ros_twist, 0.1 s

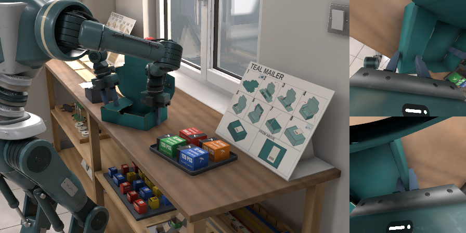R 469 -201 15, -1 -1 -100, 7 -100 1, 8. L 430 2 60, 2 -27 -96, 7 -96 27, 41. Base. Camera -820 -1225 669, 76 55 -36, 58 -81 -1

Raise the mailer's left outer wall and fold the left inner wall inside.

right_twist: {linear: {x: 0.000, y: 0.000, z: 0.000}, angular: {x: 0.00, y: 0.00, z: 0.00}}
right_gripper: {position: 0.000}
left_twist: {linear: {x: -0.002, y: -0.004, z: -0.069}, angular: {x: 0.59, y: 0.06, z: -0.01}}
left_gripper: {position: 0.041}
cmd_vel: {linear: {x: 0.000, y: 0.000}, angular: {z: 0.00}}
